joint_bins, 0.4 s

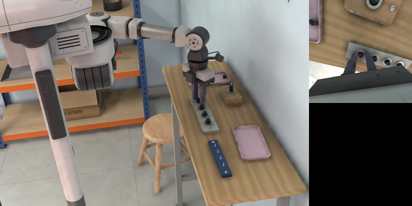R joints -82 89 94 127 93 87 116, 608 124 830, 1 0 -100, 34 -94 0, 27. Torso joints 599. Base. Camera 120 -1015 1579, 23 82 -52, 95 -31 -7

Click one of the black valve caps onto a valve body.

128 135 109 114 111 139 137 62 129 128 128 128
